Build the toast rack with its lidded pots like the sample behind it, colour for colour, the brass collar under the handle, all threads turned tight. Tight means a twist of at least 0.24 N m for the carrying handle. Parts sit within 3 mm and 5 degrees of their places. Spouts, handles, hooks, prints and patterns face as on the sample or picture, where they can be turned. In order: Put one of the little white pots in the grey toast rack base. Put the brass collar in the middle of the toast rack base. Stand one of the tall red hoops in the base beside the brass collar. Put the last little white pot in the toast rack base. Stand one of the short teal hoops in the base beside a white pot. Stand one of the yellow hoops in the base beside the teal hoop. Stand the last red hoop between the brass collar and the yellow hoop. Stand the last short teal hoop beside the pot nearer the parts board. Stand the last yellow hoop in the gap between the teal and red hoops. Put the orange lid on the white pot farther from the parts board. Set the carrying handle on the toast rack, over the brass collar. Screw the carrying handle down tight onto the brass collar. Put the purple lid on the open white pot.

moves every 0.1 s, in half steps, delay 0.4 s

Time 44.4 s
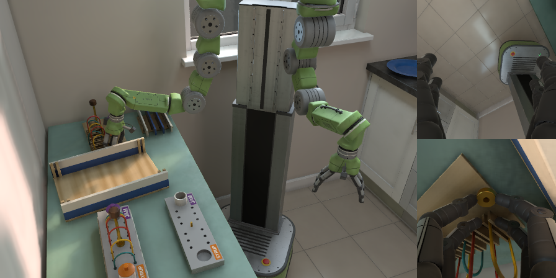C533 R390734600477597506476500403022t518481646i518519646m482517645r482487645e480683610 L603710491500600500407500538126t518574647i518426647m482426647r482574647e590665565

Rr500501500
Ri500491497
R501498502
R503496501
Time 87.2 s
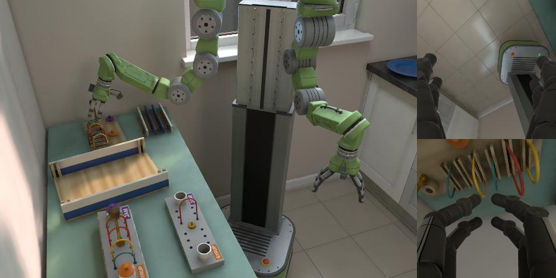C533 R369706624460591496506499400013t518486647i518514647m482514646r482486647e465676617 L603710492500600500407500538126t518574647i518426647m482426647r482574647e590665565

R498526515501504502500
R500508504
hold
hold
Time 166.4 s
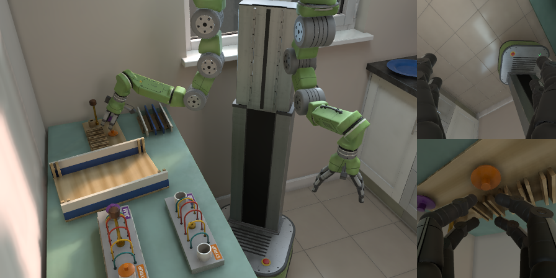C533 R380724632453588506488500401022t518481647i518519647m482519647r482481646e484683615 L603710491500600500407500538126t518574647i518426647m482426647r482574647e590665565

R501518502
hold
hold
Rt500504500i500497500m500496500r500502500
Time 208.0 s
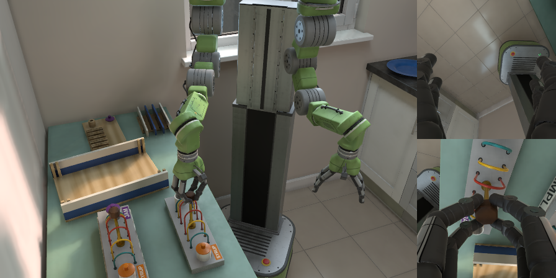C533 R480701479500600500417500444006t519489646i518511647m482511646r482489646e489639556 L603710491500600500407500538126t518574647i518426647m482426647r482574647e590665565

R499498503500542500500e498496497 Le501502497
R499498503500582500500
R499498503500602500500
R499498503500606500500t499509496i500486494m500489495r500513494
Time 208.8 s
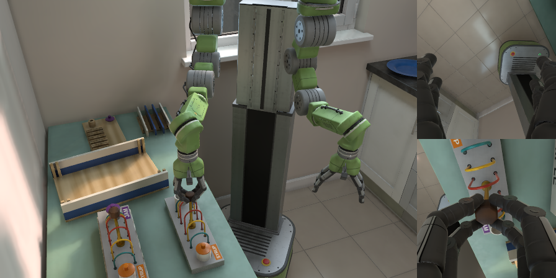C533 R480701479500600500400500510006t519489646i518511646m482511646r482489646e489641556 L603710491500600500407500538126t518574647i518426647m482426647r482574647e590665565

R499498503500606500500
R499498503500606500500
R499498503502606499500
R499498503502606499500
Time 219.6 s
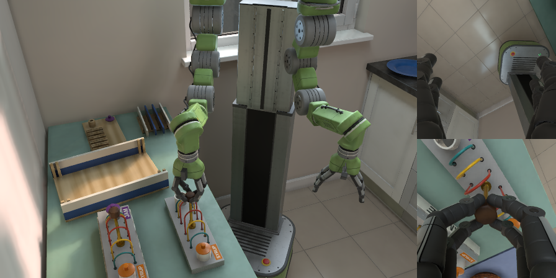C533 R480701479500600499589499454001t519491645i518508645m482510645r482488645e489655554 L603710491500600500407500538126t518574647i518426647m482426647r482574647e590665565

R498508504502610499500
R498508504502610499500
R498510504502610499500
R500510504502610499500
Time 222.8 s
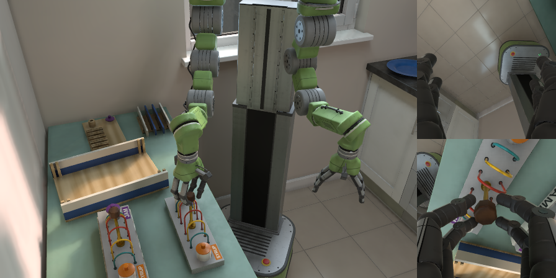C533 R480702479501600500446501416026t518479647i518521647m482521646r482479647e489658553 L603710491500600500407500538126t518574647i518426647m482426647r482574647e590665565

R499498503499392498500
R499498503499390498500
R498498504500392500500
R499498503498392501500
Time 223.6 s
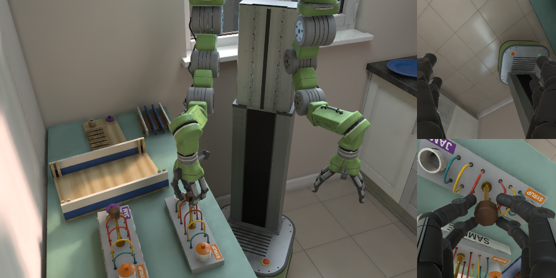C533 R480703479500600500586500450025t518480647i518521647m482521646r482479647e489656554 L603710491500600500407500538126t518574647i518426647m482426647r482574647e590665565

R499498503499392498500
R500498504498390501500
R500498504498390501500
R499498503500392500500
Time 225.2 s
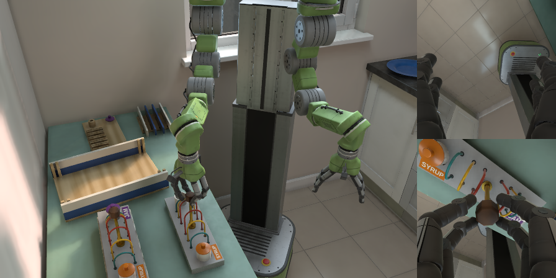C533 R480702479501600500409500542025t518480647i518521647m482521646r482479647e489646555 L603710491500600500407500538126t518574647i518426647m482426647r482574647e590665565

R499498503500418500500
R499498503500462500500
R499498503
R499498503500500500500t500501500r500501500
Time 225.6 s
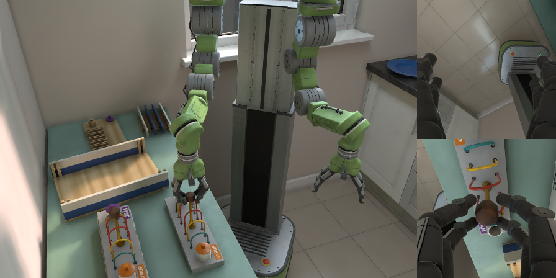C533 R480702479500600500407500464025t518480647i518521647m482521646r482479647e489643556 L603710491500600500407500538126t518574647i518426647m482426647r482574647e590665565

R499498503t500506500i500495500m500495500r500505500
Rr500505500
Rt500506500i500495500m500495500r500505500
Rt500506500i500495500m500495500r500505500
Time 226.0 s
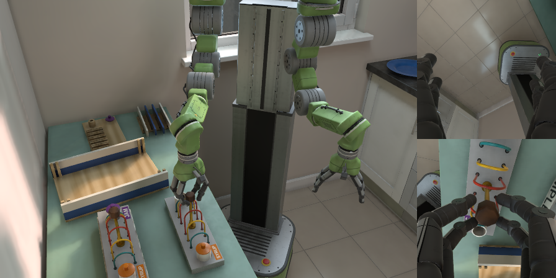C533 R480702479500600500414500449025t518480647i518521647m482521646r482480647e489642556 L603710491500600500407500538126t518574647i518426647m482426647r482574647e590665565

Ri500495500m500495500r500505500
Rt500501500i500495500m500499500r500505500
Rt500504498i500496498m500495498r500504498
Rt500509496i500490495m500489495r500510495
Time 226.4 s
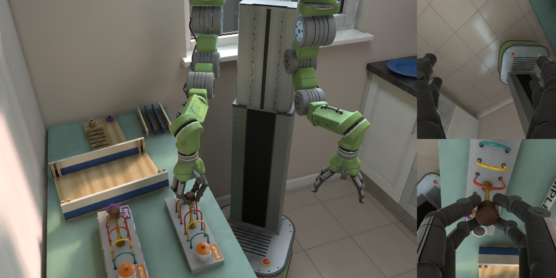C533 R480702479500600500414501449012t518487647i518515647m482515647r482486647e489642555 L603710491500600500407500538126t518574647i518426647m482426647r482574647e590665565

Rt500513494i500485492m500483492r500515492
Ri500485493r500515493
Rt500509496i500488495m500487495r500511495
Rt499506497i500491496m500490496r500509496
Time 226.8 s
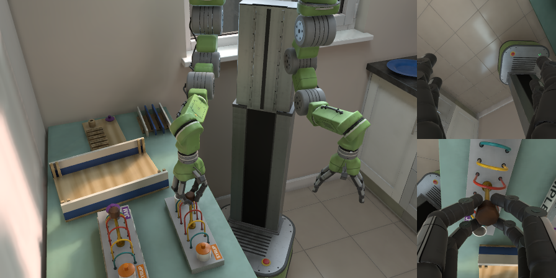C533 R480702479500600500414501449008t518489647i518513646m482514646r482488646e489642555 L603710491500600500407500538126t518574647i518426647m482426647r482574647e590665565

hold
hold
R499498503500510500500
R499502503500548500500
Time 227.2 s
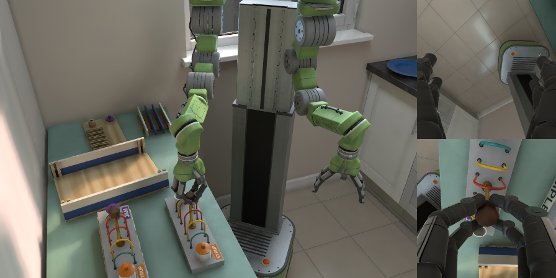C533 R480702479500600500414501449004t519491646i518512645m482513646r482489646e489642555 L603710491500600500407500538126t518574647i518426647m482426647r482574647e590665565

R499506503500588500500
R500508504500606500500t500508496i500490496m500488495r500511495
R499512503500608500500t500509496i500489496m500486495r500512495
R499512503502610499500t500510496i500487495m500485494r500512495
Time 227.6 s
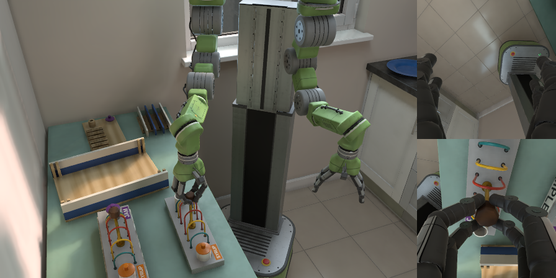C533 R480703479500600500407501462004t519491646i518511645m482513646r482489645e489643555 L603710491500600500407500538126t518574647i518426647m482426647r482574647e590665565

R498500501500482500500
hold
Rm500486494r500513495
R501500502
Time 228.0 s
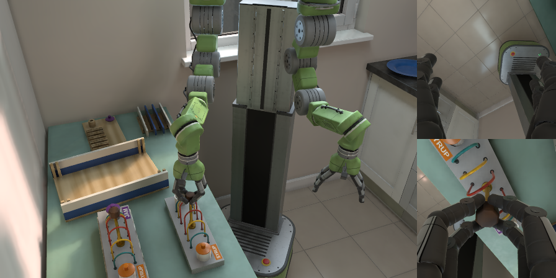C533 R480703479501600499408501538001t519491645i518509644m482512646r482492644e489646555 L603710492500600500407500538126t518574647i518426647m482426647r482574647e590665565

hold
hold
hold
R501500502500502500500
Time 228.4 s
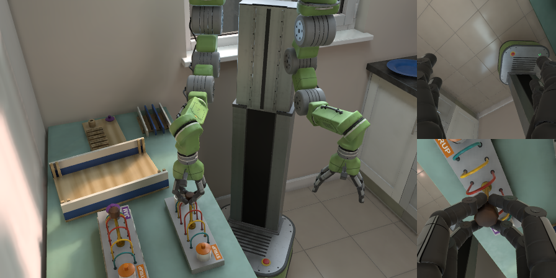C533 R480703479500600500401500512000t521494645i518510645m482509645r482489645e489645555 L603710491500600500407500538126t518574647i518426647m482426647r482574647e590665565

R501504502500516500500
R499506503500528500500
R500506504500534500500
R500508504502536499500
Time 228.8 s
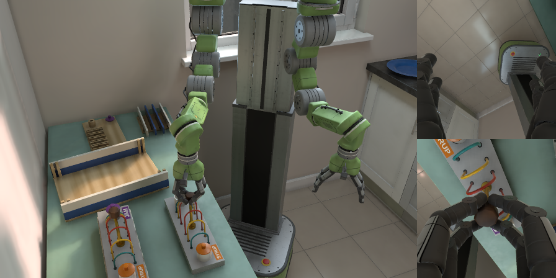C533 R480703478500600500401500513000t521494645i518510645m482509645r482490645e489645555 L603710491500600500407500538126t518574647i518426647m482426647r482574647e590665565

R500508504502536499500t498509496i500488495m500486494r500514494
R500508504500530500500
R500508504500518500500
hold
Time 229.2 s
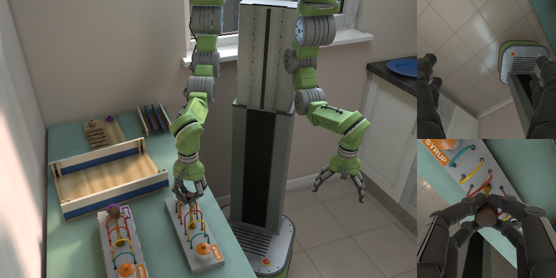C533 R480703478500600499406501535000t520493645i518509644m482511645r482492645e489646555 L603710491500600500407500538126t518574647i518426647m482426647r482574647e590665565

hold
hold
hold
hold
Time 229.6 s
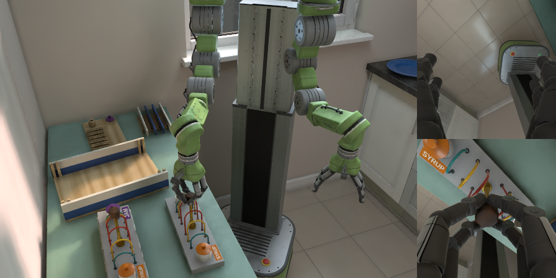C533 R480703478500600499411501546000t520493645i518508644m482511645r482492645e489647555 L603710491500600500407500538126t518574647i518426647m482426647r482574647e590665565

hold
R499500503500500500500
hold
hold
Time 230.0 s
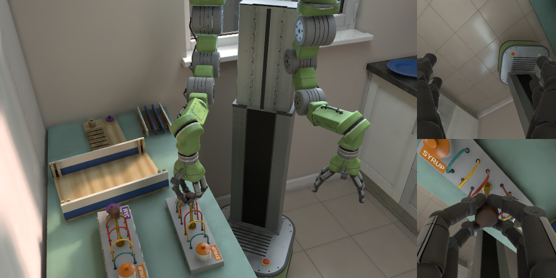C533 R480703478500600499411501546000t520493645i518508644m482511645r482492645e490647555 L603710491500600500407500538126t518574647i518426647m482426647r482574647e590665565

R499500503
R499498503500500500500
hold
hold
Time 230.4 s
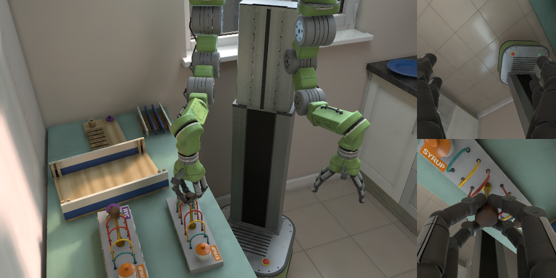C533 R480703478500600499411501545000t520493645i518509645m482511645r482492645e490647555 L603710491500600500407500538126t518574647i518426647m482426647r482574647e590665565

hold
Rm500486494r500512494
Rt499502498i500495497m500492496r500506497
Rt499491500i500507500m500505499r500493500
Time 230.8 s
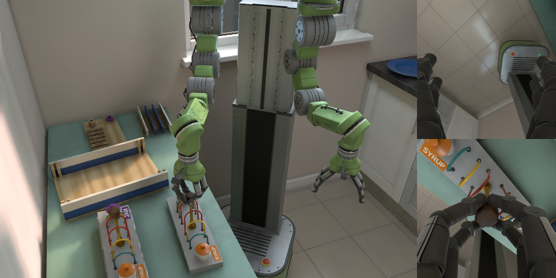C533 R480703478500600499410501544000t520493645i518509645m482511645r482492645e490647555 L603710491500600500407500538126t518574647i518426647m482426647r482574647e590665565

Rt499483501i500516502m500513501r500484502
Rt499482502i500518503m500515502r500483502
Rt499489501i500516502m500512502r500484502
Rt499496500i500506500m500505500r500494500
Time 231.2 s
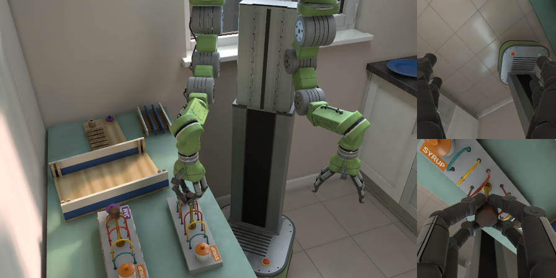C533 R480703478500600499410501544002t520491645i518509644m482512645r482490645e490647555 L603710491500600500407500538126t518574647i518426647m482426647r482574647e590665565

Rt499500500i500501500m500501500r500499500
Rt500501500i500498500r500502500
hold
hold
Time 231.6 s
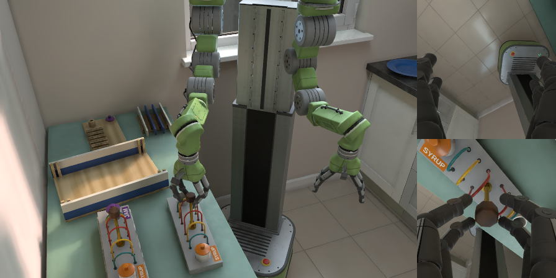C533 R480703478500600499411501545038t518474647i518527647m482526647r482473647e490647555 L603710491500600500407500538126t518574647i518426647m482426647r482574647e590665565

hold
hold
R499486505500506500500
R499474505502508499500
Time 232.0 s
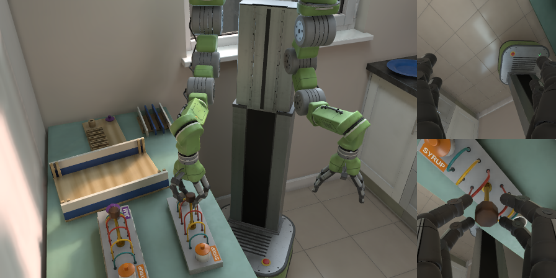C533 R480703478500600499411501545035t518475647i518526647m482526647r482474647e490647555 L603710491500600500407500538126t518574647i518426647m482426647r482574647e590665565

R497462507502506499500
R494458509500506500500
R485462518500514500500
R478470530502522499500
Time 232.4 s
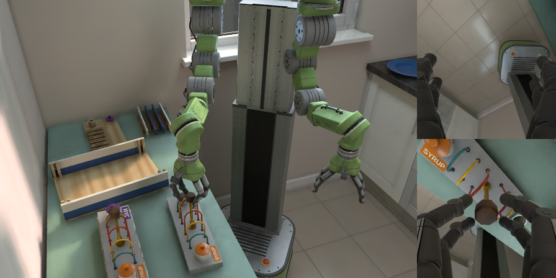C533 R480700478501600500412501548035t518475647i518526647m482526647r482475647e489646555 L603710491500600500407500538126t518574647i518426647m482426647r482574647e590665565

R470480539503532498500
R464490545505536497500
R463496546505538497500
R463498546503538498500
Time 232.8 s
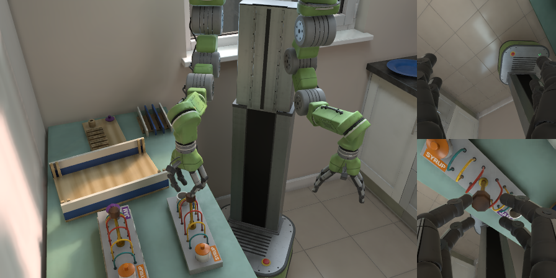C533 R477693482501600500417501556035t518475647i518525647m482526647r482475647e488644557 L603710491500600500407500538126t518574647i518426647m482426647r482574647e590665565

R464502548503538498500
R462502549503538498500
R462504549502538496500
R463506551502538496500
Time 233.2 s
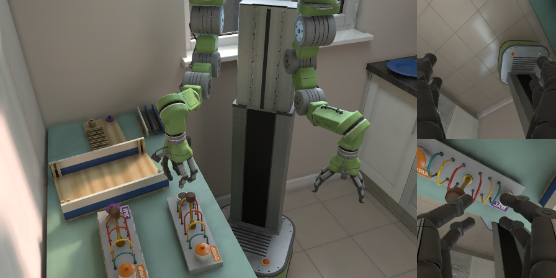C533 R470691491503600502436501577035t518475647i518525647m482526647r482475647e485646564 L603710491500600500407500538126t518574647i518426647m482426647r482574647e590665565

R463506551502538496500e486506532
R460506550502538496500e489500532 Le500500500
R461506552502538496500e489502532 Le499504498
R462508553502538496500
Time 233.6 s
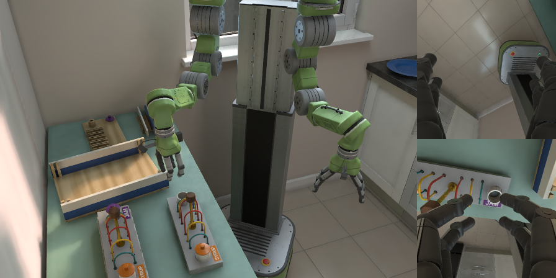C533 R462692502506600502461501592035t518475647i518525647m482526647r482475647e483649571 L603710491500600500407500538126t518574647i518426647m482426647r482574647e590665565

R460508553502538496500
R460508553502538496500t500503500i500497500m500497500r500503500
R461508554501538497500t500505500i500495500m500495500r500505500
R459508555501538497500t500505500i500495500m500495500r500505500
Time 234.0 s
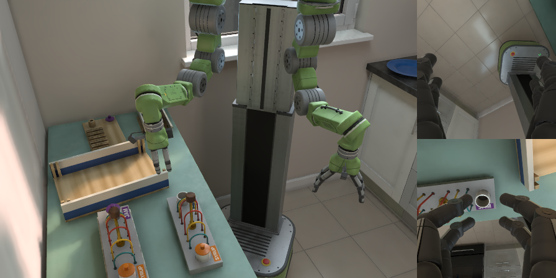C533 R454694512510600500489501599035t518475647i518525647m482526647r482475647e481650580 L603710491500600500407500538126t518574647i518426647m482426647r482574647e590665565

R460508557500538496500t500501500i500498500m500498500r500502500
R460508557500538496500t500505499i500492498m500492498r500508498
R460510557501538497500t500502499i500498499m500497499r500503499
R460510557501538497500t500506499i500492498m500492498r500508498
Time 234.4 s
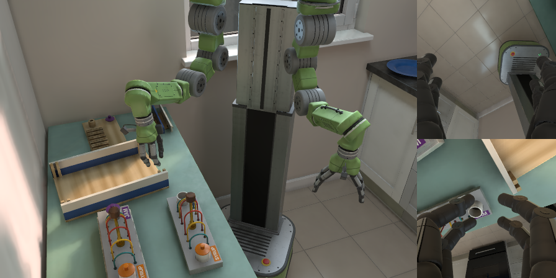C533 R445696524512599497517500598026t518479647i518521647m482522647r482479647e479654587 L603710491500600500407500538126t518574647i518426647m482426647r482574647e590665565

R463508558500536496500t500499501i500502501m500502501r500498501
R463508558498536497500
R461508559499538498500
R459508560499538498500
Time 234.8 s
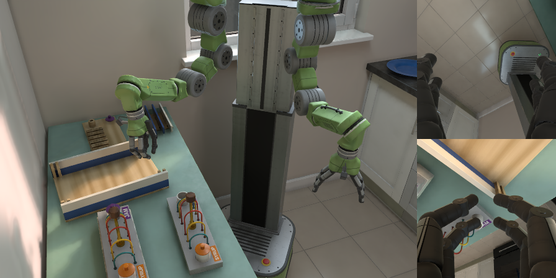C533 R437698536514599493545500589018t518483646i518516645m482516645r482484645e479657594 L603710491500600500407500538126t518574647i518426647m482426647r482574647e590665565

R462508561498538497500
R462508561499538498500r500499500
R464508560499538498500
R464508560497538499500
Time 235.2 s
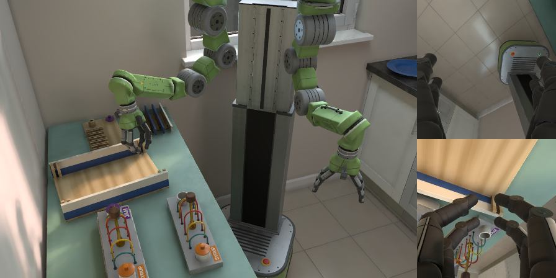C533 R428700548514598487568500573021t518481647i518519646m482519646r482482646e479660600 L603710491500600500407500538126t518574647i518426647m482426647r482574647e590665565

R465508561497538499500
R466508560496538498500
R466508560497538499500
R467508562497538499500
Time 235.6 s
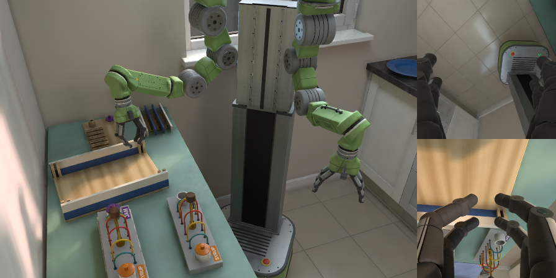C533 R420702561511598482586500551021t518481647i518519646m482519646r482481646e480663605 L603710491500600500407500538126t518574647i518426647m482426647r482574647e590665565

R467506562497538499500
R469506561497538499500
R470508563497538499500
R470508563496538500500
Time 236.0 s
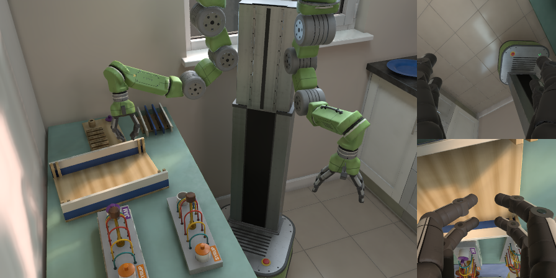C533 R413704574506597476597500524021t518481647i518519646m482519646r482481646e480666608 L603710491500600500407500538126t518574647i518426647m482426647r482574647e590665565

R472508562497538502500
R473506563498538501500
R473506563498538501500
R475506562497538502500
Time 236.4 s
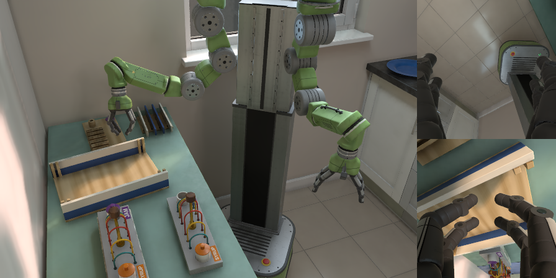C533 R406705587499596472600500496022t518481647i518519646m482519646r482481646e479669611 L603710491500600500407500538126t518574647i518426647m482426647r482574647e590665565

R476506561497538502500
R476508561497538502500
R476508561497538502500
R476506561498538504500
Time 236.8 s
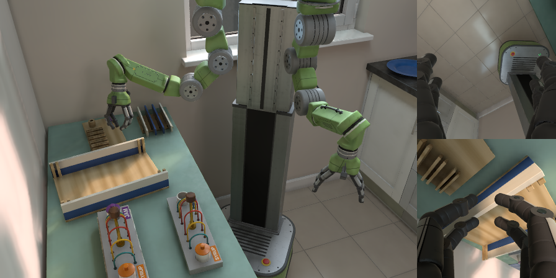C533 R400707600491595471595500468022t518481647i518519646m482519646r482481646e479671614 L603710491500600500407500538126t518574647i518426647m482426647r482574647e590665565

R476506561498540504500
R478508560498540504500
R480508559498538504500
R478506560499538503500
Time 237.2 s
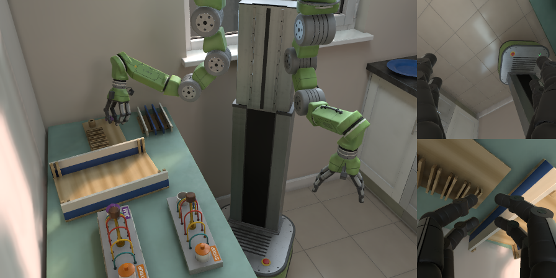C533 R394709613481594473582500443022t518481647i518519646m482519646r482481646e478673616 L603710491500600500407500538126t518574647i518426647m482426647r482574647e590665565

R480506559499538503500
R480506556498538504500
R480508556499538505500
R480508556499538505500
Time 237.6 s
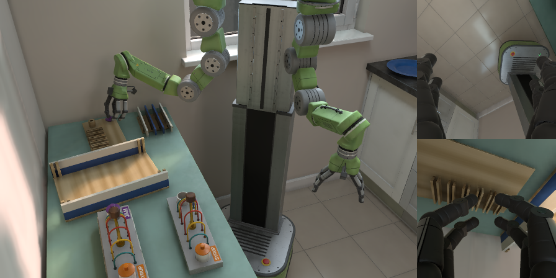C533 R389710626472593478562500421022t518481647i518519646m482519646r482481646e477674619 L603710491500600500407500538126t518574647i518426647m482426647r482574647e590665565

R481508554500538504500
R481506554500538504500
R481508554500538504500
R481508554500540504500
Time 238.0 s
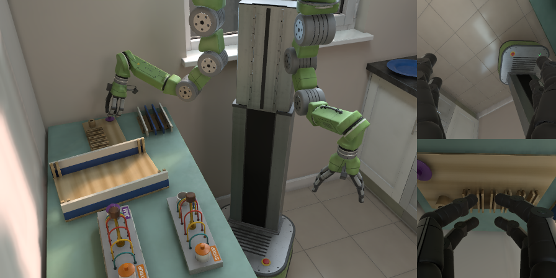C533 R385712639464592485537500407022t518481647i518519646m482519646r482481646e476675621 L603710492500600500407500538126t518574647i518426647m482426647r482574647e590665565

R483508553500540504500
R483510553500538504500
R483514553500538504500
R482514551500538504500
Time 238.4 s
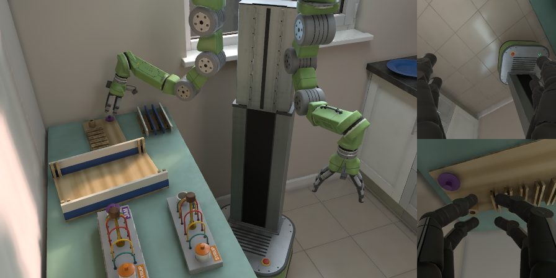C533 R380714651459591496509500400022t518481647i518519646m482519646r482481646e474676623 L603710492500600500407500538126t518574647i518426647m482426647r482574647e590665565

R482520548501538506500
R483524545503536505500
R489532535502528503500
R494534525501518502500
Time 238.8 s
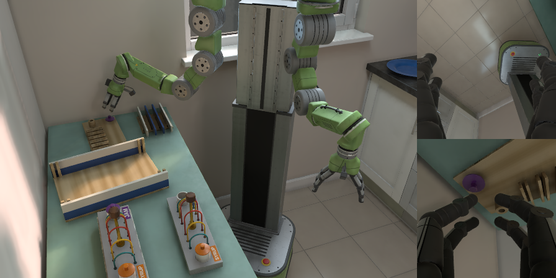C533 R376717662457590508481500402022t518481647i518519646m482519646r482481646e472675625 L603710492500600500407500538126t518574647i518426647m482426647r482574647e590665565

R498522513
hold
R502498499501500502500
hold
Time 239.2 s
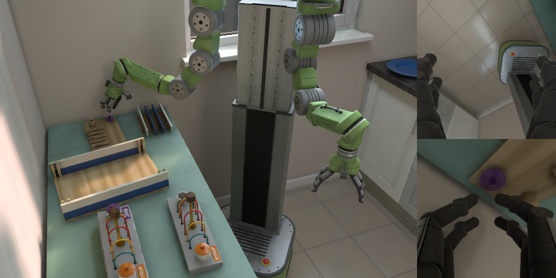C533 R373724670457589518461500408022t518481647i518519646m482519646r482481646e469675626 L603710492500600500407500538126t518574647i518426647m482426647r482574647e590665565

hold
R503498501
hold
R503500501
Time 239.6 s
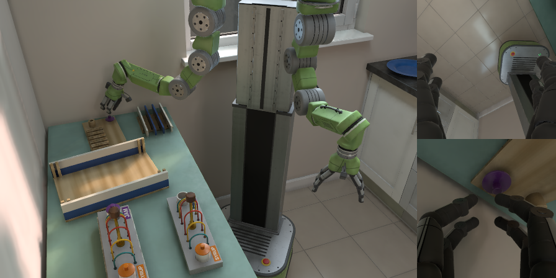C533 R373725671457588519460500408022t518481647i518519646m482519646r482481646e469676626 L603710492500600500407500538126t518574647i518426647m482426647r482574647e590665565

R504500500
hold
hold
hold
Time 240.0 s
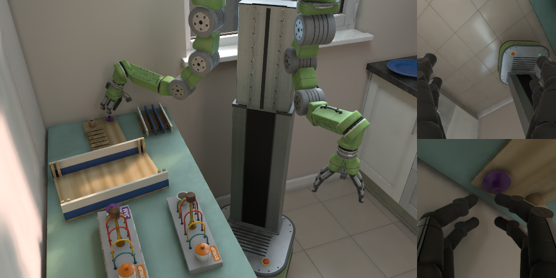C533 R373725671457588519460500408022t518481647i518519646m482519646r482481646e469676626 L603710492500600500407500538126t518574647i518426647m482426647r482574647e590665565

R497502495
R489506490500498500500
R486508488500496500500
R487510489500496500500
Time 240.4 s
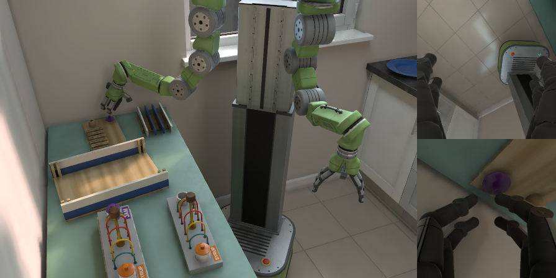C533 R373725671457588519460500408022t518481647i518519646m482519646r482481646e470676626 L603710492500600500407500538126t518574647i518426647m482426647r482574647e590665565

R493514492
R497516495
R499518498
R500518500
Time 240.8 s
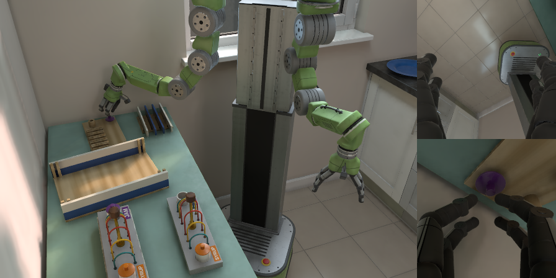C533 R371727668457588518462500408022t518481647i518519646m482519646r482481646e468675626 L603710492500600500407500538126t518574647i518426647m482426647r482574647e590665565

hold
hold
R503500501500498500500t500503500i500498500m500498500r500503500
Rt500506500i500496500m500495500r500505500
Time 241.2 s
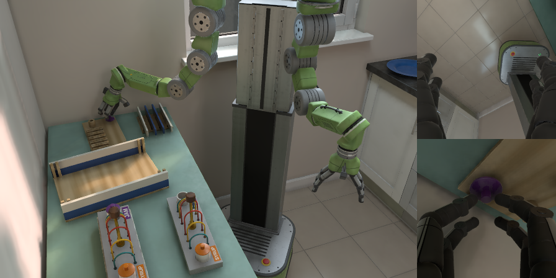C533 R370731668457588518462500407022t518481647i518519646m482519646r482481646e467676626 L603710492500600500407500538126t518574647i518426647m482426647r482574647e590665565

Ri500496500
Rt500506500i500495500m500495500r500505500
Rt500501499i500495500m500495500r500505500
Ri500495500
